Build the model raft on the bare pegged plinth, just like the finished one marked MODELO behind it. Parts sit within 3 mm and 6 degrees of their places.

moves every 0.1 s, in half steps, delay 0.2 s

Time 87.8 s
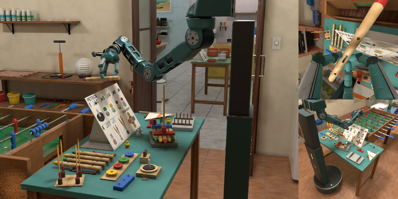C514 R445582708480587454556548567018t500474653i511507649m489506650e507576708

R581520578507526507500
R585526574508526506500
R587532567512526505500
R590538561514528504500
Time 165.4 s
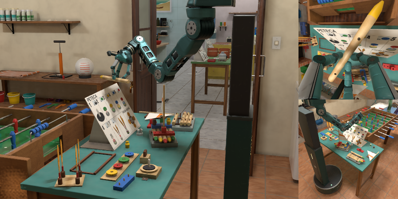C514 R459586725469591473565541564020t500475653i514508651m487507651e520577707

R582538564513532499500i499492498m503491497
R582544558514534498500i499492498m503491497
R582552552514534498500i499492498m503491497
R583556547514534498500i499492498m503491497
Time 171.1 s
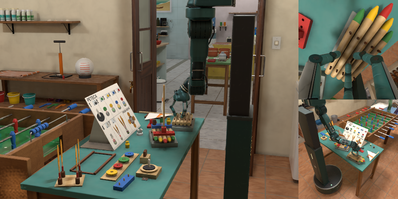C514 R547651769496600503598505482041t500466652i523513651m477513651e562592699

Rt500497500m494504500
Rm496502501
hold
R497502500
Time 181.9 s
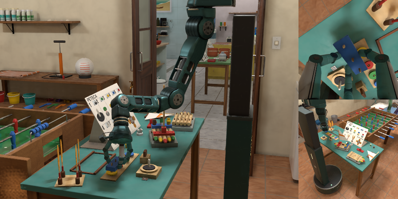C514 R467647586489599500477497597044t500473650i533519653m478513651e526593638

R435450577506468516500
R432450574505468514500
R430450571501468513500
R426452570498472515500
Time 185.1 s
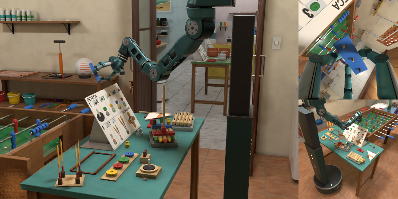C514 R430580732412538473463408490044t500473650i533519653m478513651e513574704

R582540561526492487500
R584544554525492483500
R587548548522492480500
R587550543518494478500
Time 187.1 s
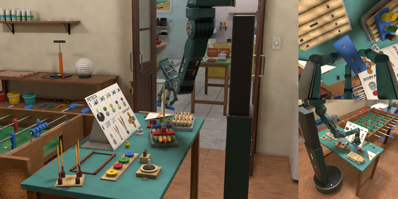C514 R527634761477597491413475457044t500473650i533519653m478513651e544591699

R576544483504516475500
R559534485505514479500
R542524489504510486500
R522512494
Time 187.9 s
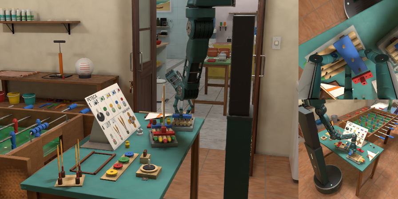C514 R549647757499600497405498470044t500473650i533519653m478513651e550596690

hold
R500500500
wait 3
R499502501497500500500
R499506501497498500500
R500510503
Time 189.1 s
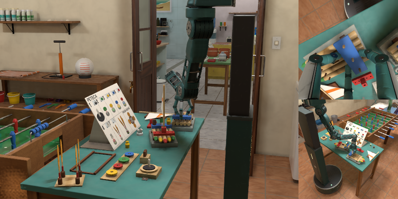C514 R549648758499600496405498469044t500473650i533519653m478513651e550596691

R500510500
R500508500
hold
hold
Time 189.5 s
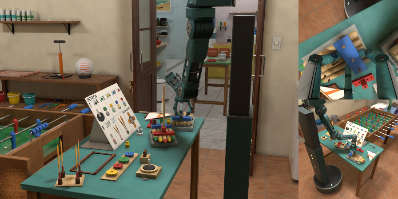C514 R549650758499600496405498469044t500473650i533519653m478513651e550596691

Rt500504499m508496497
R499500499t500499500i487493496m502499499
Rt500490502i497498499m492505501
Rt500484502i504502500m485509502
Rt500485502i505503500m484509502
Ri506503500m486508501
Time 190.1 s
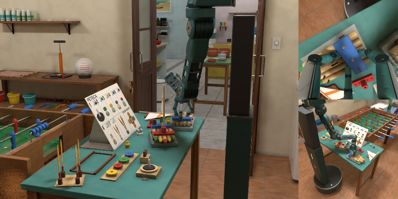C514 R549651757499600496405498469050t500467651i533519653m475514651e550596691

Rt500497500m494503500
Ri501501500m498501500
hold
R499502499
hold
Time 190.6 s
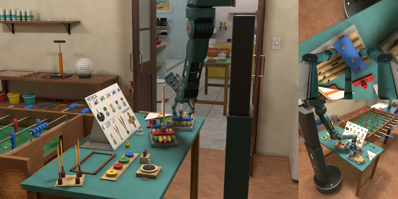C514 R549651757499600496405498469072t500456652i538522653m462522652e550596691

R500500497
R499500496
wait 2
R499502499
R499500499
R499488499m498501500
R500476500
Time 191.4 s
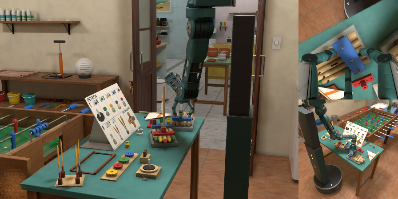C514 R549651757499600496405498469072t500456652i538522653m462522652e550596690

R500462500m499500500
R500456500m501500500
R500460500
R500470500
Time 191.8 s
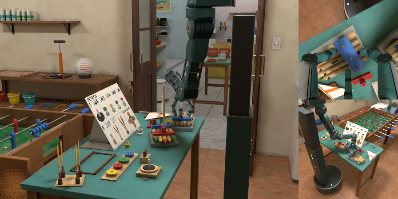C514 R548646757499600496405498469073t500456652i538522653m461523652e550596690

R500484500
hold
hold
hold
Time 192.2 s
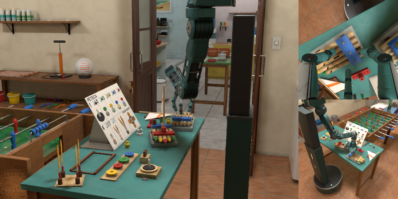C514 R548640757499600496405498469072t500456652i538522653m461522652e549596691

B501500497
B502500489
B504500476
R501500501 B507500463
B510500452
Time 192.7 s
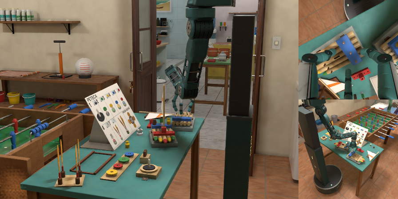C514 R549640757499600496405498470072t500456652i538522653m461522652e549596692

B512499442
B513499433
B514499427
R503500500 B515499423
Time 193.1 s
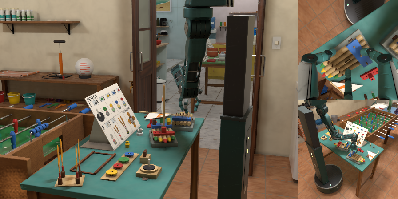C514 R558640760499600496402498480072t500456652i538522653m461522652e551596696

B516499420
B516499419
B515499421
B514499425
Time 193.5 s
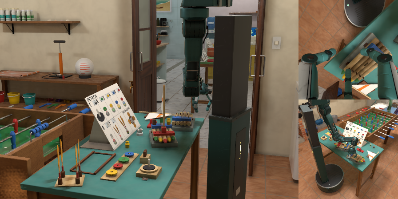C514 R578640765498600497400498505072t500456652i538522653m461522652e556596703

B513499432
B512499440
R499500499 B510499449
B508499460
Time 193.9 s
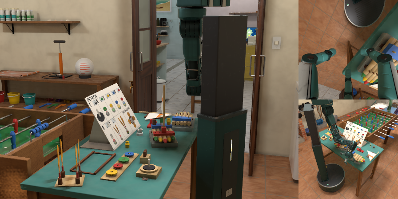C514 R597640764497600497404498526072t500456652i538522653m461522652e561596709

B505500472
B503500486
R497500500
hold
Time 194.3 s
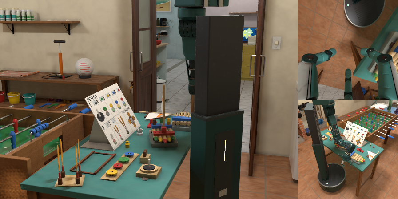C514 R607640762497600497408498538072t500456652i538522653m461522652e565596712

hold
hold
hold
hold
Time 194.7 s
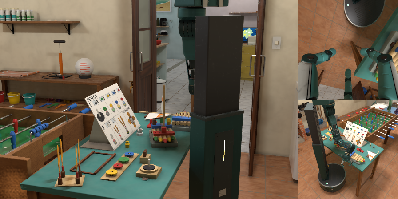C514 R607640762497600497408498539072t500456652i538522653m461522652e565596712

hold
R484498501500490500500
R466496504500480500500
R446494506500468500500
R432494508501458499500
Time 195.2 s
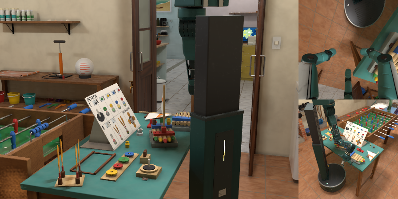C514 R605640762497600497406498535072t500456652i538522653m461522652e564596712

R419494509501450499500
R412494510501446501500
R410494511501444501500
R410494511501444501500
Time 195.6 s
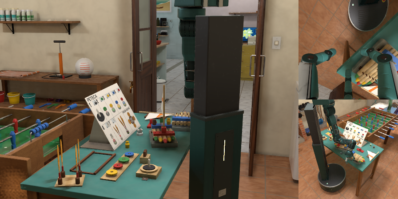C514 R590638764499600497400499504072t500456652i538522653m461522652e558599706

R410496511500446500500
R409498509501444501500
R409502509501444501500
R409504509501444501500
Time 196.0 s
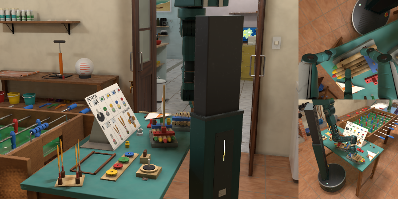C514 R571637766500600497407499464072t500456652i538522653m461522652e552601699

R412506510501446501500
R412508510501446501500
R410512511501444501500
R410514511500444503500
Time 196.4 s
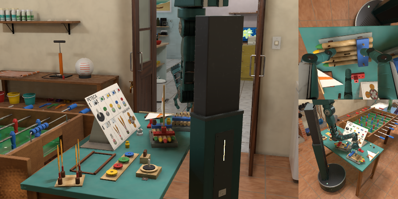C514 R552638767501600498428500430072t500456652i538522653m461522652e549601695

R410516511501444504500
R410518511503444503500
R410520508501446501500
R409522509500446503500
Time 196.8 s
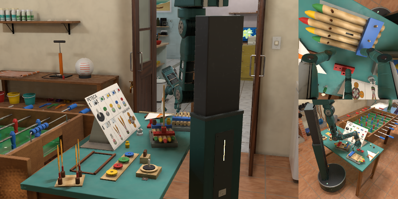C514 R533641769501600499462499407072t500456652i538522653m461522652e547602693

R410524511500444503500
R412524512501444504500
R419524511501450504500
R429524510501456501500
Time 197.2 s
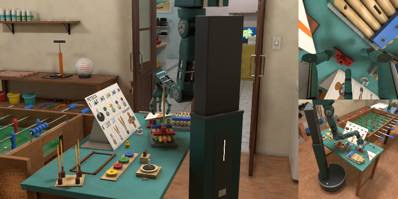C514 R514646770502600499502499400072t500456652i538522653m461522652e544601695

R450526504501470501500
R473528503500482503500
R490520501
hold
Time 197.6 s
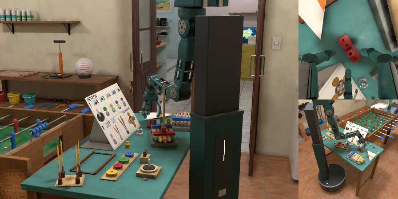C514 R501652772501600500529500404072t500456652i538522653m461522652e541600699

R500500500501500501500
hold
hold
hold
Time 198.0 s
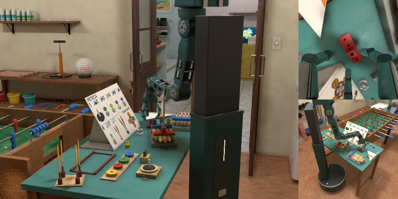C514 R500653772500600500531500405072t500456652i538522653m461522652e540600699

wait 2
R501516501
R503532500
R501540499
R501538499
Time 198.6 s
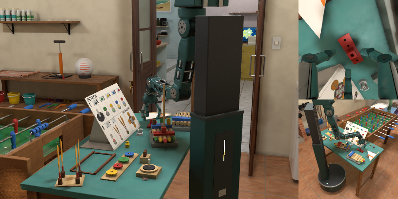C514 R501656772500600500531500405072t500456652i538522653m461522652e541600699

R500534500
R500528500
R500516500
hold
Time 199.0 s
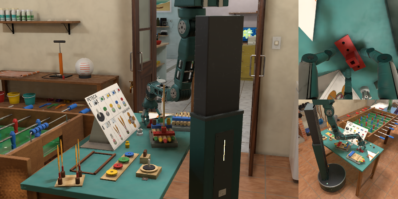C514 R501663772500600500531500405072t500456652i538522653m461522652e541600699

hold
hold
R500500500499500499500
hold
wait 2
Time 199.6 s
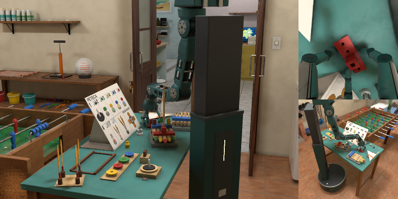C514 R501664772500600500531499405072t500456652i538522653m461522652e541600699

Rt500505500i495497500m504498500
hold
Rt500505500m504498500
Rt500505500i495497500m504498500
Rt500505500i495497500m504497500
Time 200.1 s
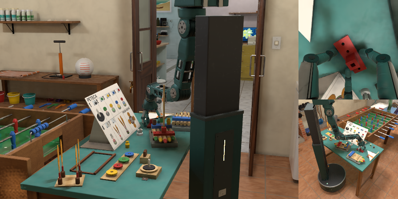C514 R501664772500600499531499405065t500460653i535520653m464521652e540600699

Rt500505500i495497500m504497500
Rt500505500i498499500m504497500
Rt500499500m504497500
Rt500499500m505497500
Ri499499499m505497500
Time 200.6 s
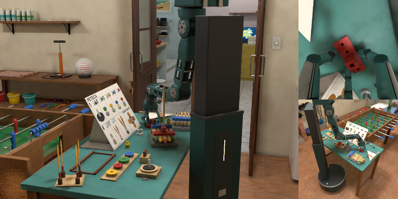C514 R501664772500600499531499405055t500465653i531518653m468518653e540600699

Rm505497500
Rt500503499i495497498m504498498
Rt500508498i489494497m508495497
Rt500512497i484491495m513493495
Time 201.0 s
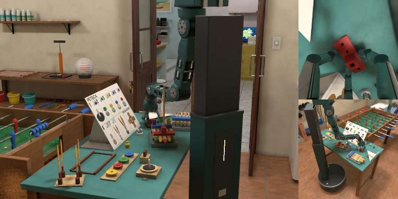C514 R501664772500600499531499405054t500464653i532519653m472516653e540600699

Rt500511497i483490495m513493495
hold
hold
R500480500i482490494
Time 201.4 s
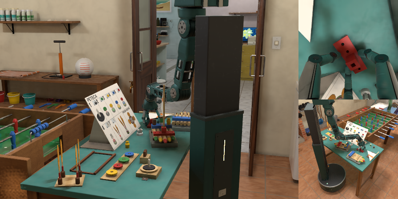C514 R501665772500600499531499405046t500470651i532519653m477513651e540600699

R500460500
R500446500
R500446500
R500464500
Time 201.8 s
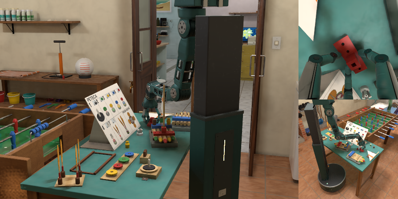C514 R501660772500600500531499405045t500471651i533519653m477513651e541600699

hold
hold
hold
hold
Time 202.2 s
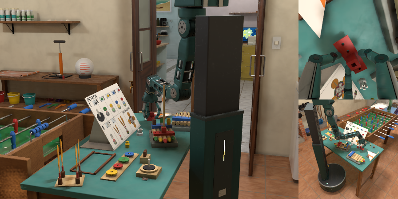C514 R501653772500600499531499405045t500471651i533519653m478513651e541600699

R511494503500510500500
R525486507501520499500
R542478511501534499500
R555474513499544499500
R563472516499552499500
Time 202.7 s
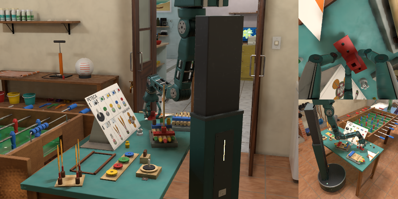C514 R503652773501600500525500403045t500471651i533519653m478513651e541600699

R567472518499556499500
R568476519500558497500
R568478519499558496500
R567484518497558497500
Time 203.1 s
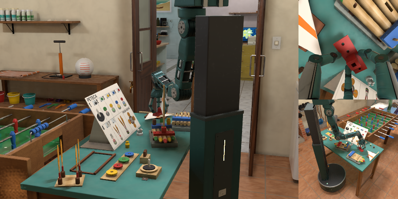C514 R516646776501600499489499401045t500471651i533519653m478513651e542600701

R569490516497558497500
R568496519499558499500
R568502519499558499500
R570508518497558497500
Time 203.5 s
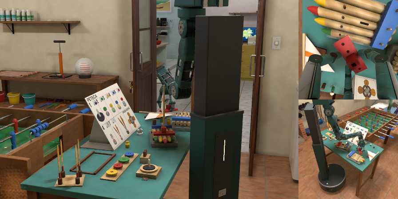C514 R530643780501600497449498414045t500471651i533519653m478513651e542599706

R569512516497556497500
R563512516499552499500
R556512514499548499500
R545510511499538499500
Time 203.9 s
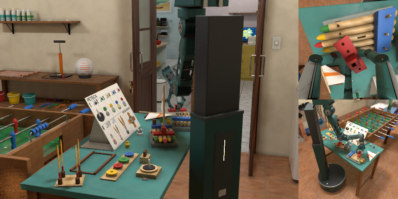C514 R544644784500600496418498442045t500471651i533519653m478513651e544596713

R532506509499526499500
R515504505
R504500502500504500500
R499500499
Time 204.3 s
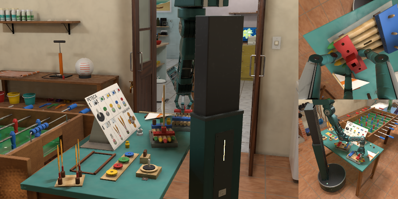C514 R554647787499600495405498468045t500471651i533519653m478513651e546594719

hold
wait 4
R500502500
R501506499
R501508499
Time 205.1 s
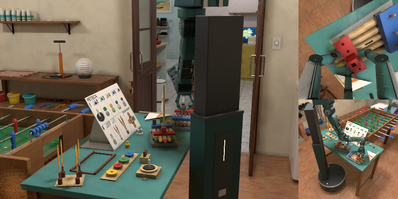C514 R554647787499600495405498469045t500471651i533519653m478513651e546594719

R500510500
R500510500
R500510500
R500512500
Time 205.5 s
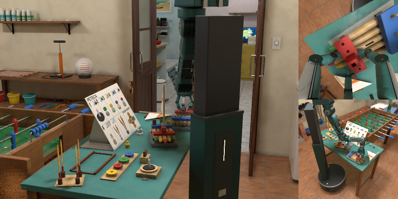C514 R555648787499600495405498469045t500471651i533519653m478513651e546594719

R500510500
R500508500
R500504500501500499500
hold
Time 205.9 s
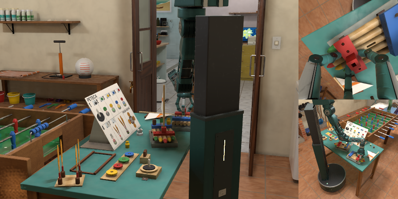C514 R555651787499600495405498469045t500471651i533519653m478513651e546594719

hold
Rt500505498
Rt500500499i488493496m502499499
R499500499t500491501i498499498m492505501
Rt500486502i505503500m485509502
Rt500485502i506503500m484509502
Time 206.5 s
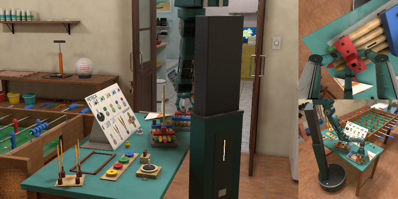C514 R555651787500600495405498469045t500471651i533519653m477513651e546594719

Rt500490501i506503500m485509502
Rt500496500i503502500m489506501
Ri501500500m498501500
hold
